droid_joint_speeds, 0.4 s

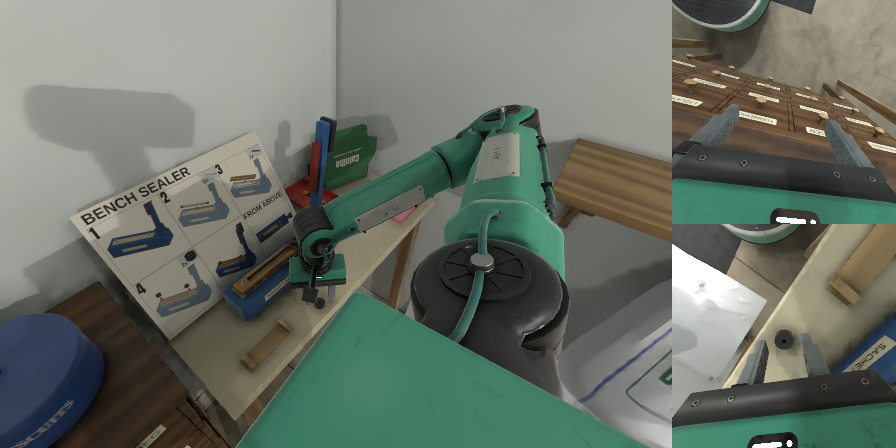R joints 72 84 -101 133 -112 71 -77, 358 -381 31, -1 0 -100, 77 64 -1, 41. L joints 7 85 -10 130 84 -91 41, 396 420 148, 0 0 -100, 0 100 0, 110. Torso joints 631. Base. Head -56 43. Camera 109 -69 628, 40 -61 -68, -83 -56 1

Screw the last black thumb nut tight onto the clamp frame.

[-0.07, -0.04, -0.04, -0.05, -0.08, -0.08, 0.02, 0.62, 0.00, 0.00, 0.00, 0.00, 0.00, 0.00, 0.00, 0.00, 0.000, 0.000, 0.000, 0.000, 0.00, 0.00]
